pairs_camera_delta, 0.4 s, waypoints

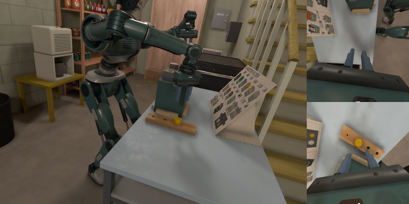R 130 -16 809, -13 91 39, -89 7 -46, 44. L 228 -361 1216, -8 98 20, -86 -17 48, 22. Base. Camera 433, 13 -91 -39

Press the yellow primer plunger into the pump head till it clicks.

R: position x=-11 y=+73 z=+22 rotation rx=-0.5 ry=+0.3 rz=-0.1 | L: position x=+0 y=+0 z=+0 | base forward=+0 left=+0 turn_left=+0.0
